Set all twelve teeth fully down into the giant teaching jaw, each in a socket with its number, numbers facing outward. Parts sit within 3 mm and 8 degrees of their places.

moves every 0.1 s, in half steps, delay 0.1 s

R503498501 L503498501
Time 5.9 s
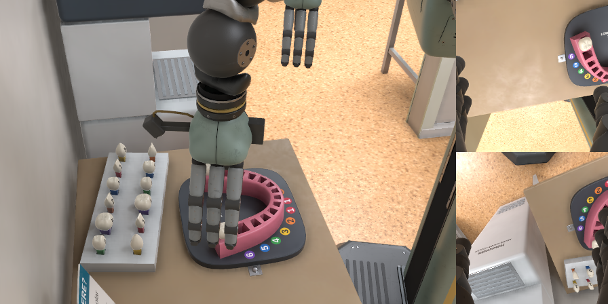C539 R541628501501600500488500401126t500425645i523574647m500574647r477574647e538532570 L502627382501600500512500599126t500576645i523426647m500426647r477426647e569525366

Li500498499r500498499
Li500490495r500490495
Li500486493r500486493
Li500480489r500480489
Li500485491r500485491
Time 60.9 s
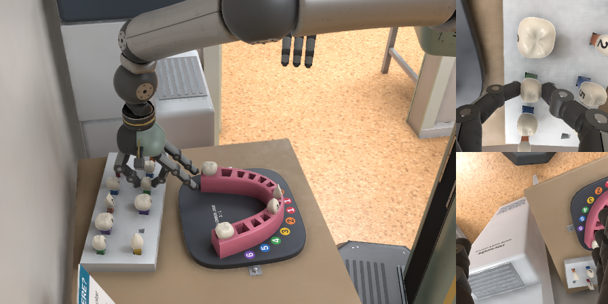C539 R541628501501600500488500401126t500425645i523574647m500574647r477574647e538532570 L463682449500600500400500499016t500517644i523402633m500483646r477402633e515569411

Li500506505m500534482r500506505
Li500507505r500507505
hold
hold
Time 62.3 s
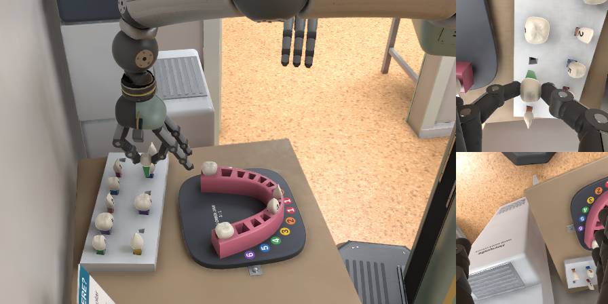C539 R541628501501600500488500401126t500425645i523574647m500574647r477574647e538532570 L465664448499600500400499501016t500517644i523413641m500483646r477418644e517559405

L585490470500534500500e532478440
L599498462498540501500
L607498461500544500500e543504424
L609498460500546500500e549514419
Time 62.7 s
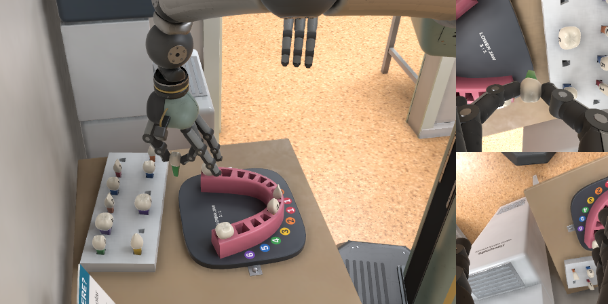C539 R541628501501600500488500401126t500425645i523574647m500574647r477574647e538532570 L482660442499600500403499526016t500517644i523413641m500483646r477421645e525552392

L607498461499544498500
L605500461497544499500
L600502464498542501500
L590506467500538500500
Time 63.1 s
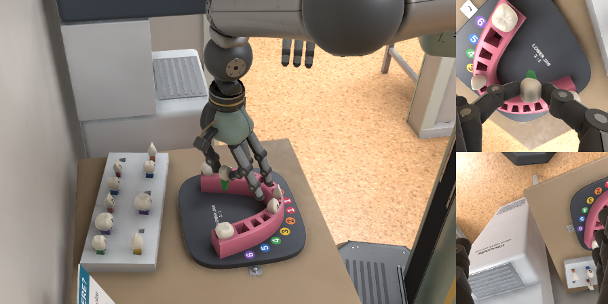C539 R541628500501600500488500401126t500425645i523574647m500574647r477574647e538532570 L506660433499600500418500557016t500517644i523413641m500483646r477422645e537555375

L570506476499528498500e538524461
L548504485499518498500e523524478
L525502492499510498500
L510500498
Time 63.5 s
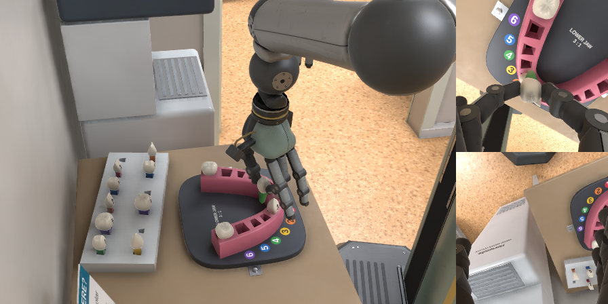C539 R541628500501600500488500401126t500425645i523574647m500574647r477574647e538532570 L522662427500600500433500574016t500517644i523413641m500483646r477422645e546559365

hold
hold
hold
L501508502
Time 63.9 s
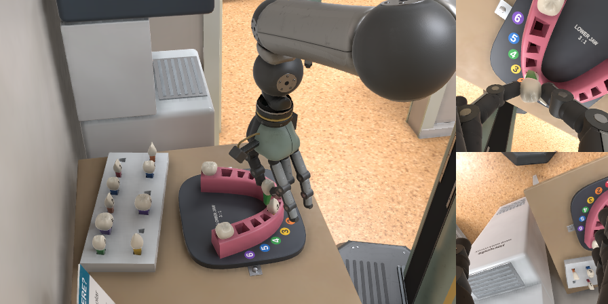C539 R541628501501600500488500401126t500425645i523574647m500574647r477574647e538532570 L523662427500600500434500575016t500517644i523413641m500483646r477422645e547560365

L501520502500498500500
L503532501
L501538502
L503538503e494532500
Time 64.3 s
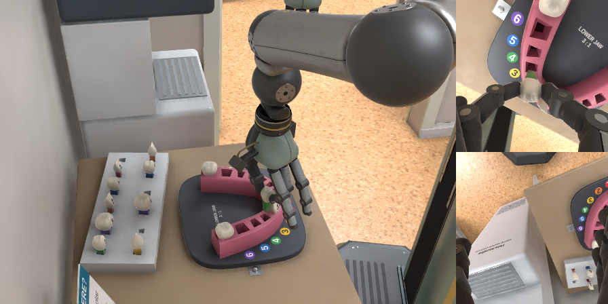C539 R541628501501600500488500401126t500425645i523574647m500574647r477574647e538532570 L523668426501600500434500575016t500517644i523413641m500483646r477422645e546562365

L503536501
L503532501
L501526502
L503522501
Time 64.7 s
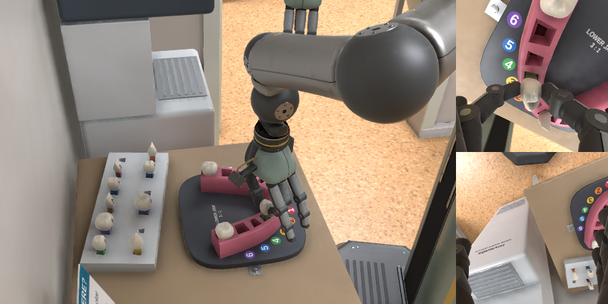C539 R541628501501600500488500401126t500425645i523574647m500574647r477574647e538532570 L522675427500600500434500575016t500517644i523413641m500483646r477422645e544567366

L503516501
L503514501
L503510501e498512501
L503506501e498510501
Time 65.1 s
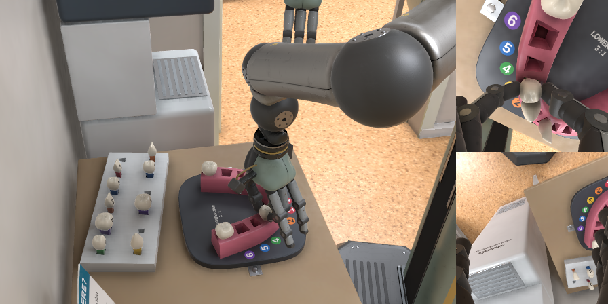C539 R541628501501600500488500401126t500425645i523574647m500574647r477574647e538532570 L522679427500600500434500575016t500517644i523413641m500483645r477422645e543569367

L503506501500498500500e498508501
hold
hold
L503504501t500483493m500526488r500501500
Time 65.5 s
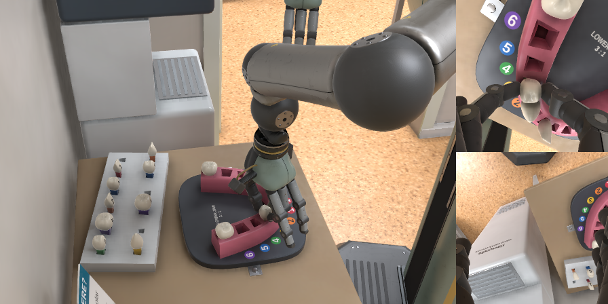C539 R541628501501600500488500401126t500425645i523574647m500574647r477574647e538532570 L522679427500600500433500574016t500517644i523413641m500483645r477422645e543570366

L503502501t500494498m500510497r500501500
L503500501t500501500m500500501r500499500
Lm500499500r500499500
L503498501t500501500
L503496501
L503484501t500503500m500498500
L501470502t500508500i500495496m500494500r500492496
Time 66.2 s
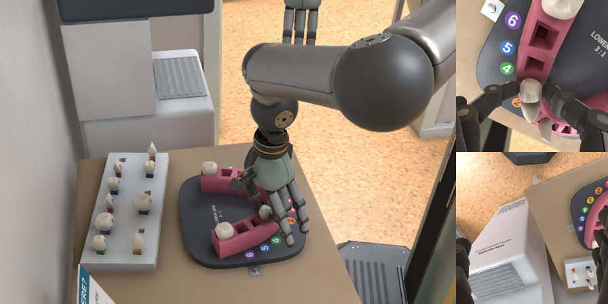C539 R541628501501600500488500401126t500425645i523574647m500574647r477574647e538532570 L522678427500600500433500574021t500519644i523413641m500480646r477421645e543570366

L489456505498496501500t500508500i500492494r500486492
L474450511500490500500t500506500i500491494r500484490
L447462519500484500500i500489492r500487491
L424482525500476500500i500492493r500489492
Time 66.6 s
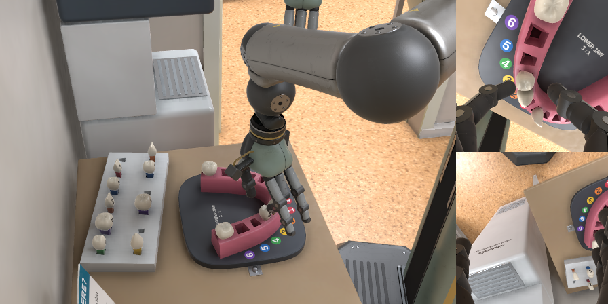C539 R541628501501600500488500401126t500425645i523574647m500574647r477574647e538532570 L519670428500600500430500572033t500526645i523407637m500475646r477410638e544567366

L403494533500470500500i500494495r500492494e445490555
L393498535500466500500e440492565
L387498535500464500500e442498569
L391498536500464500500e446504569
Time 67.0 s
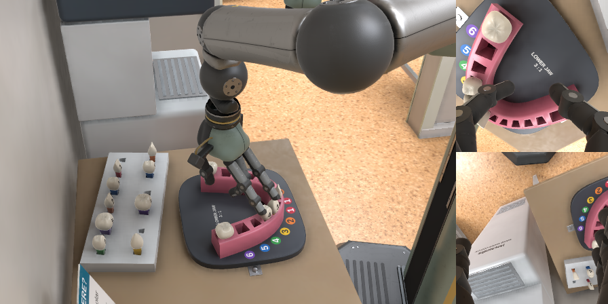C539 R541628501501600500488500401126t500425645i523574647m500574647r477574647e538532570 L502668433500600500418500558035t500527645i523398630m500474646r477398630e533564377

L391498536501464502500e449506577
L389498535499464503500
L389502535499464503500
L391506536501464502500
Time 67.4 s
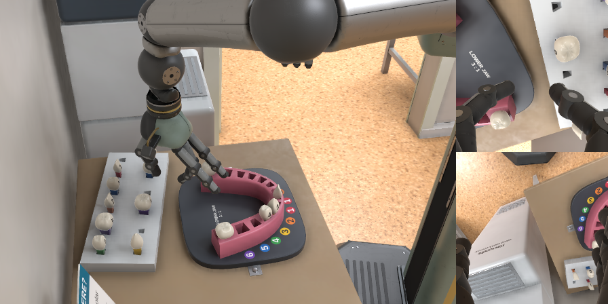C539 R541629501501600500488500401126t500425645i523574647m500574647r477574647e538532570 L473668441501600500405501530035t500527645i523397629m500474646r477398629e521565394

L404514529500468500500
L418518522498472501500
L442514517499480503500
L463508511499488503500
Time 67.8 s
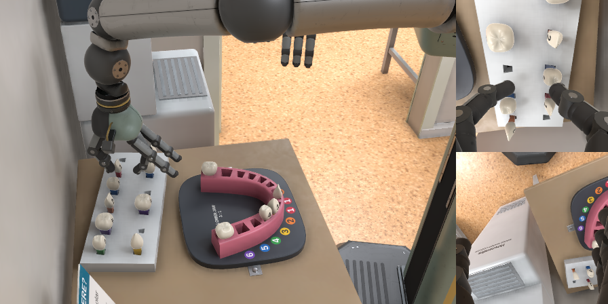C539 R541628501501600500488500401126t500425645i523574647m500574647r477574647e538532570 L452671448501600500400501505035t500527645i523398629m500474646r477398629e513572417

L484502504499494503500
hold
hold
hold
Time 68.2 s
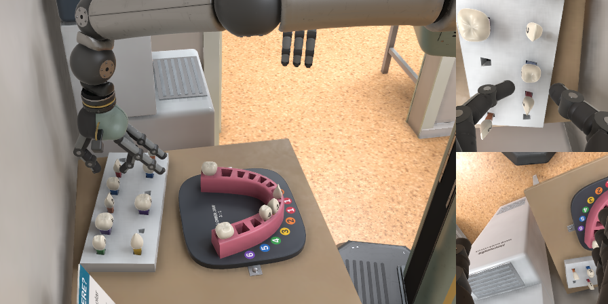C539 R541628501501600500488500401126t500425645i523574647m500574647r477574647e538532570 L446672450500600500400500500035t500527645i523398629m500474646r477398629e512575425

L502498499
hold
L504504500
L506512500
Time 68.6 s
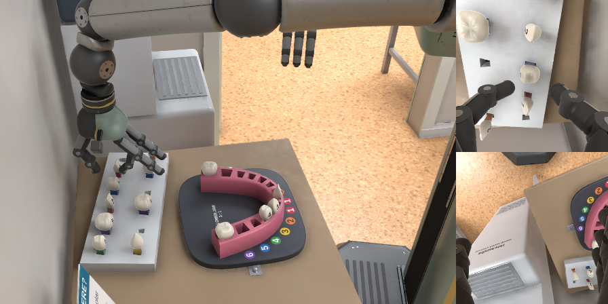C539 R541628501501600500488500401126t500425645i523574647m500574647r477574647e538532570 L446672449500600500400500500035t500527645i523398629m500474646r477398629e512575425

L506522500
L504530500500498500500
L504530500
L505522502
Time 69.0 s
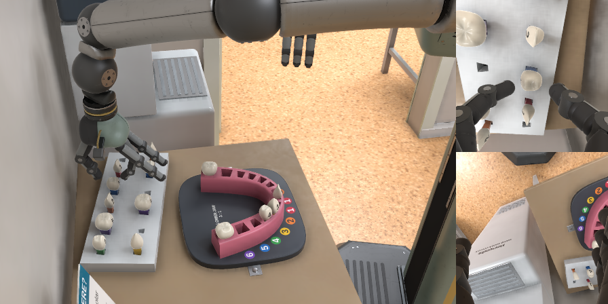C539 R541628501501600500488500401126t500425645i523574647m500574647r477574647e538532570 L446677449500600500400500499035t500527645i523398629m500474646r477398629e512578427

L504512500
L504506500
hold
L504498500
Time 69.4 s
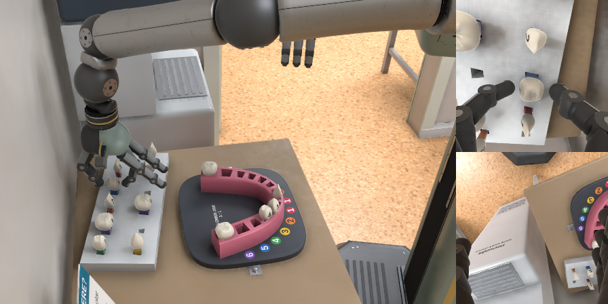C539 R541628501501600500488500401126t500425645i523574647m500574647r477574647e538532570 L446681449500600500400500499035t500527645i523398629m500474646r477398629e512580428

hold
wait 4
L506496500
hold
hold
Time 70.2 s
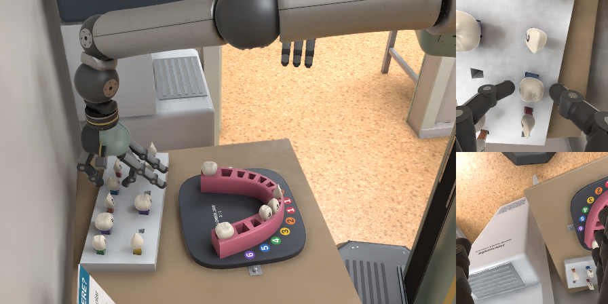C539 R541628501501600500488500401126t500425645i523574647m500574647r477574647e538532570 L447681449500600500400500499035t500527645i523398629m500474646r477398629e512580427

hold
Lt500498500m500502500
L505500502t500496500m500504500
hold
Lt500496500m500504500
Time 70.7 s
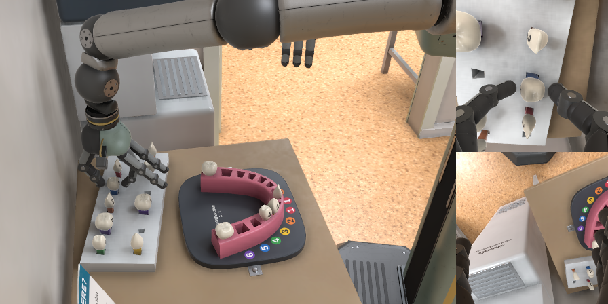C539 R541628501501600500488500401126t500425645i523574647m500574647r477574647e538532570 L447682449500600500400500499031t500525645i523398629m500477646r477398629e512580427

Lt500496500m500504500
Lt500496500m500504500
Lt500496500m500504500
Lt500501500m500499500
Lt500492498i500501501m500513496r500501501
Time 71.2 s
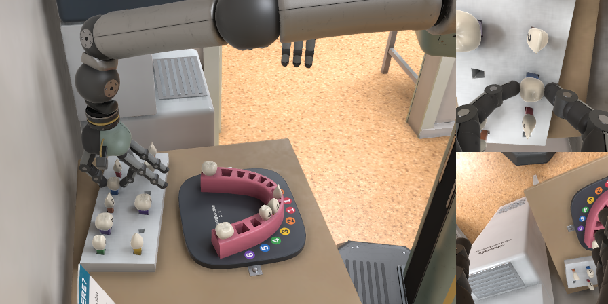C539 R541628501501600500488500401126t500425645i523574647m500574647r477574647e538532570 L447682449500600500400500499023t500521645i523398629m500480646r477398629e512580427

L503496501t500484493i500504504m500526488r500504503
L503484501t500477489i500507506m500534482r500507506
L504466500i500507506m500532483r500506505
L506438500t500477490i500507505m500532483r500506505
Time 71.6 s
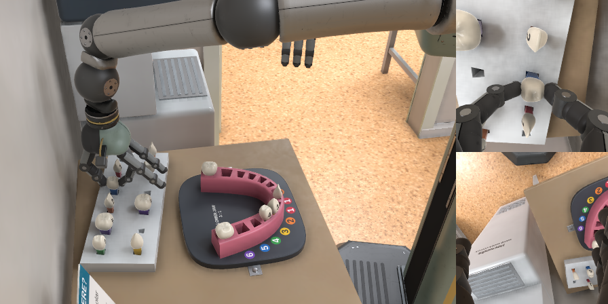C539 R541628501501600500488500401126t500425645i523574647m500574647r477574647e538532570 L446680450500600500400500499019t500520644i523401632m500483645r477401633e512580427

L507418501i500507505r500506505
L518418501500492500500r500506504
L534434503500482500500i500507504m500533483e505456459
L561458507500466500500r500504502e513462441
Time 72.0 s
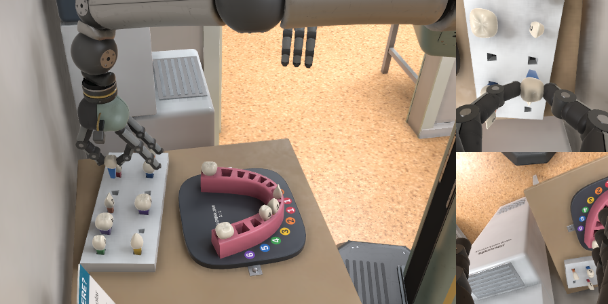C539 R541628501501600500488500401126t500425645i523574647m500574647r477574647e538532570 L448665450500600500400500496019t500519644i523409639m500483645r477409638e513570421

L584482511500452500500i500505503r500505503e517470437
L602494512502440499500i500505503r500505503e521478435
L614496514502432499500i500505503r500506503e523482439
L621498516501430497500e522492443
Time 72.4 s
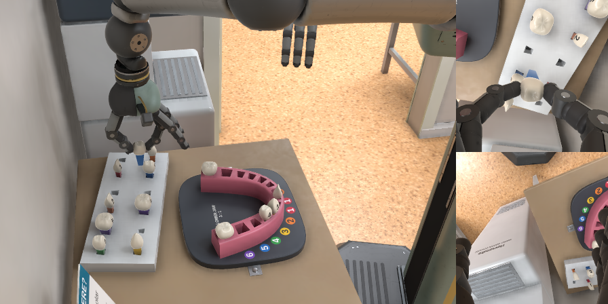C539 R541628501501600500488500401126t500425645i523574647m500574647r477574647e538532570 L465660451499600500407499463019t500519644i523416642m500483645r477414642e517562405

L619500516501430497500e519492458
L621500516501428497500r500503501e517496467
L616500515501432497500e514504471
L607504514501438497500r500503501e509512479
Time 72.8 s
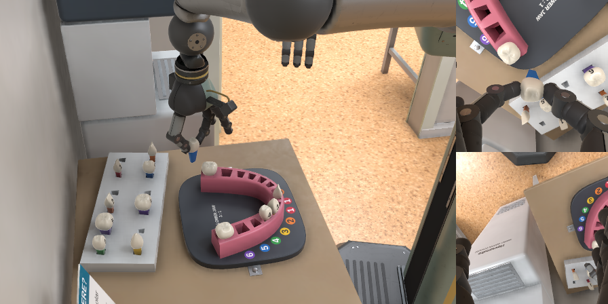C539 R541629501501600500488500401126t500425645i523574647m500574647r477574647e538532570 L490660454499600500439499420018t500519644i523419644m500483645r477419644e522560394

L593508512502444499500e507512484
L564506508502460499500e503496497
L539504506499476498500e498486505
L519500505499490498500e497490508
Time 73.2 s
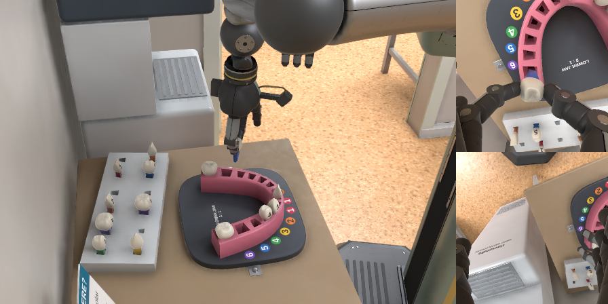C539 R541628501501600500488500401126t500425645i523574647m500574647r477574647e538532570 L510662456499600500475500403018t500519644i523419644m500483646r477422645e524561391

hold
hold
hold
hold
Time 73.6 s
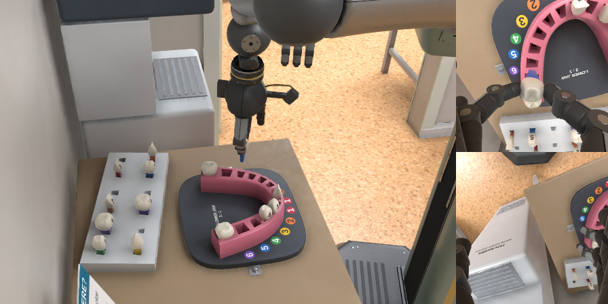C539 R541628501501600500488500401126t500425645i523574647m500574647r477574647e538532570 L512662457500600500480500402018t500519644i523419644m500483646r477422645e523560392

hold
L501498502
hold
L501500502
hold
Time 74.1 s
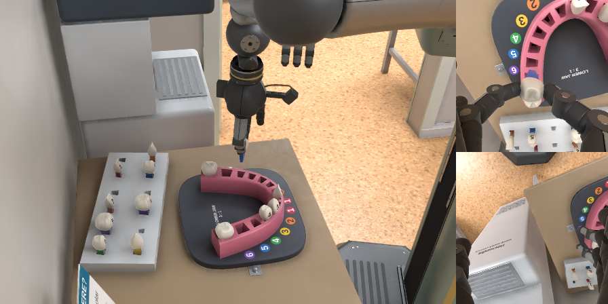C539 R541628501501600500488500401126t500425645i523574647m500574647r477574647e538532570 L512662457500600500480500402018t500519644i523419644m500483646r477422645e523560392

hold
L501508502
L500518500
L500530500
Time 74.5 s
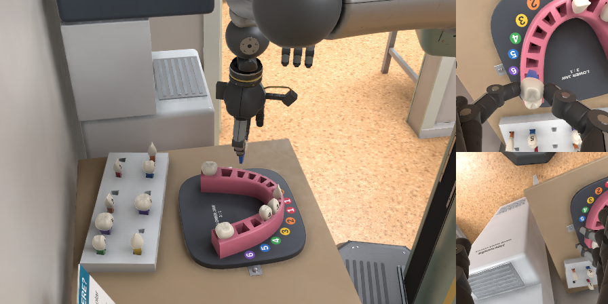C539 R541628501501600500488500401126t500425645i523574647m500574647r477574647e538532570 L512664457500600500480500402018t500519644i523419644m500483646r477422645e523560392

L502538499
L503540501
L501536502
L503532501
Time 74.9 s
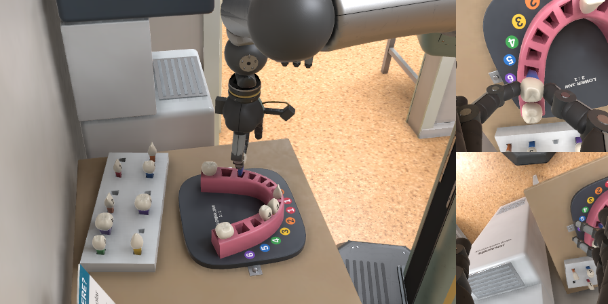C539 R541628501501600500488500401126t500425645i523574647m500574647r477574647e538532570 L511672457500600500480500402018t500519644i523419644m500483646r477422645e522565393

L503526501
L503522501
L503518501e497506503
L502514499e497504508
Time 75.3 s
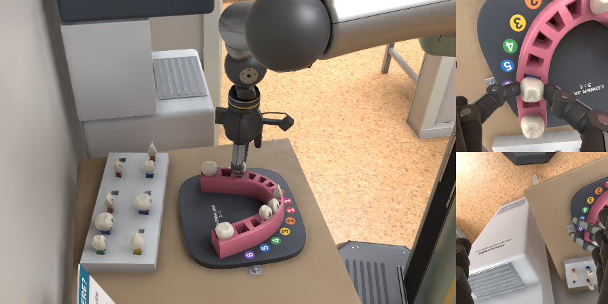C539 R541628501501600500488500401126t500425645i523574647m500574647r477574647e538532570 L511678457500600500479500402019t500519644i523419644m500483645r477422645e521569394

L502510499
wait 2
L502508499
hold
L502506499t500483493m500526488
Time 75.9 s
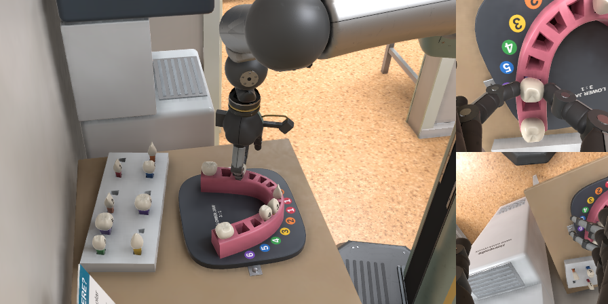C539 R541628501501600500488500401126t500425645i523574647m500574647r477574647e538532570 L511679457500600500479500402019t500519644i523419644m500483645r477422645e521570394

L502504499t500494498m500509497
L502502499t500501500m500500501
L503500501m500500501
L503498501t500501500m500500499
Lt500501500m500500499
L503496501t500503500m500498499
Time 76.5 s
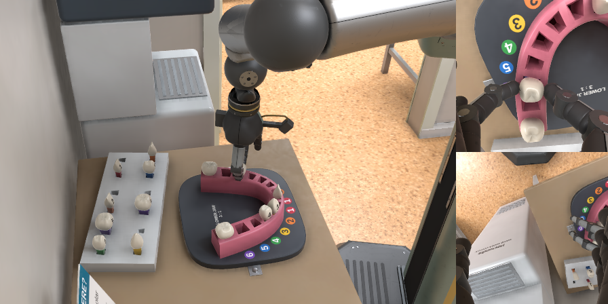C539 R541628501501600500488500401126t500425645i523574647m500574647r477574647e538532570 L511679457500600500479500402023t500521644i523419644m500480646r477422645e521570394

L503484501t500504500
L500470500t500503500
L491456493500506500500i500493496m500498500r500492496
L477450481500516500500t500501501i500488493m500498501r500486492
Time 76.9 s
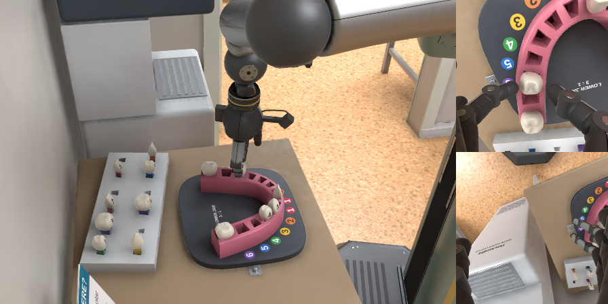C539 R541628501501600500488500401126t500425645i523574647m500574647r477574647e538532570 L511674456500600500479500402028t500524644i523419644m500478646r477422645e522568394

L454462467500528500500t500501501i500484490m500498501r500486492
L433484452498540501500t500501501i500487490r500487492e511480485
L418496441498552501500t500501500i500491493m500499500r500490493e510484483
L408498434498558501500t500501500i500493494r500491494e507486491
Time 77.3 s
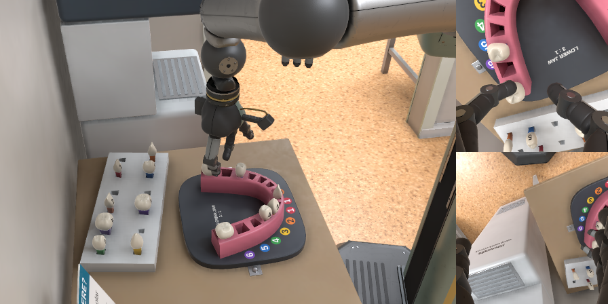C539 R541628501501600500488500401126t500425645i523574647m500574647r477574647e538532570 L499668448500600500455500411031t500525645i523405635m500476646r477405635e525562389

L407498432498560501500r500494495
L405496431498560501500
L407498432499560503500i500496496r500498498
L405498431499560503500e484510524
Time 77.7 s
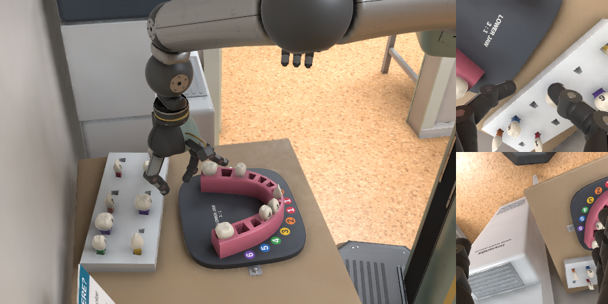C539 R541628501501600500488500401126t500425645i523574647m500574647r477574647e538532570 L478668432501600500421500439033t500526645i523400632m500476646r477399630e526560388

L405502431498560501500e480524530
L408508434498560501500i500497498e472534544
L417514439499554503500e472540553
L429516449499546503500i500497497e472542559
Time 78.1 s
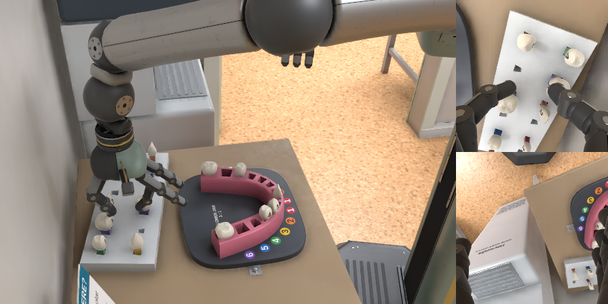C539 R541628501501600500488500401126t500425645i523574647m500574647r477574647e538532570 L457669417501600500402501479033t500526645i523399631m500476646r477398629e522564394

L451514464498532501500e476544557
Re500502500 L472508479498520501500i500499499e483532544
L489500489499510503500
L499496498
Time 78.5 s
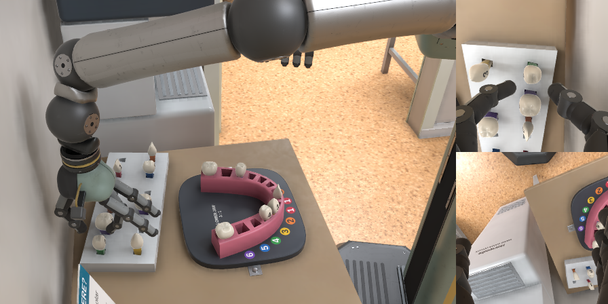C539 R541628501501600500488500401126t500425645i523574647m500574647r477574647e538532570 L446672410501600500400501501033t500526645i523397629m500476646r477398629e517572404

hold
hold
hold
hold
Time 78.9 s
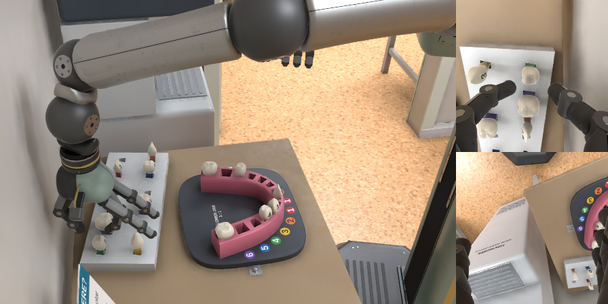C539 R541628501501600500488500401126t500425645i523574647m500574647r477574647e538532570 L447673409500600500400500501033t500526645i523397629m500476646r477398629e517572404

hold
L505496502
hold
hold
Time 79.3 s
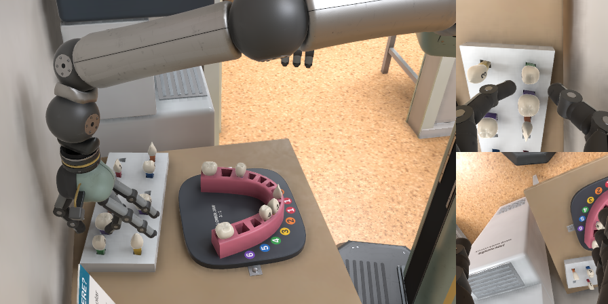C539 R541628501501600500488500401126t500425645i523574647m500574647r477574647e538532570 L447672410500600500400500502033t500526645i523397629m500476646r477398629e517572404

hold
L503508503
L506518504500498500500
L508528503
L505530502500498500500
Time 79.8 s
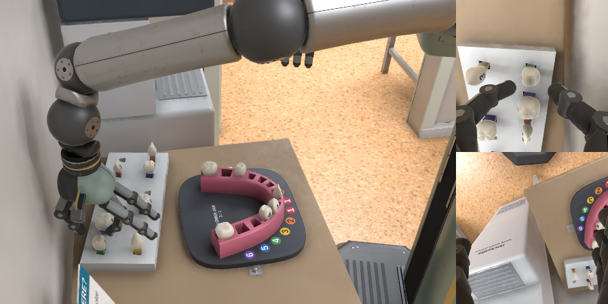C539 R541628501501600500488500401126t500425645i523574647m500574647r477574647e538531570 L447675410500600500400500501033t500526645i523397629m500476646r477398629e517573404

L505524502
L505516502
L505508502
L503502501
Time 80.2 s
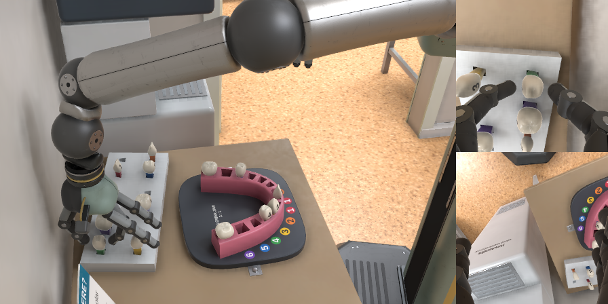C539 R541628501501600500488500401126t500425645i523574647m500574647r477574647e538531570 L447681410500600500400500500033t500526645i523397629m500476646r477398629e516577406

hold
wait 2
Lt500497500m500503500
L504498500t500495500m500504500
Lm500504500
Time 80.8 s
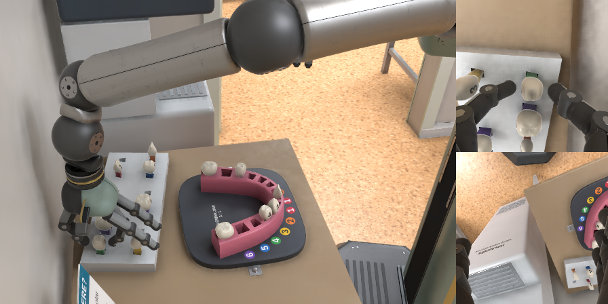C539 R541628501501600500488500401126t500425645i523574647m500574647r477574647e538531570 L447681410500600500400500500032t500526645i523397629m500476646r477398629e516577406

Lt500495500m500504500
Lt500495500m500504500
Lt500495500m500504500
Lt500495500m500504500
